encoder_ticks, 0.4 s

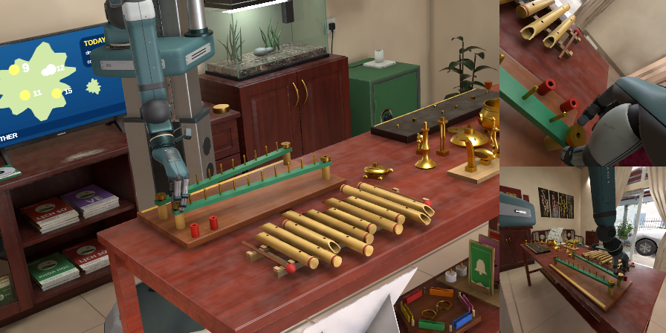R joints -35 60 109 -27 -13, 486 311 869, 10 -10 -99, 70 72 0, 21, tips 15 22 124, 15 72 126, 7 43 74. Torso joints 801. Base. Camera 1891 1069 1551, -87 -34 -36, -33 94 -10
1646,2735,3292,1738,1900,21,15,22,124,15,72,126,7,43,74,801,0,0,2048

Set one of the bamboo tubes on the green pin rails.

1650,2660,3334,1771,1902,21,15,22,124,15,72,126,7,43,74,801,0,0,2048
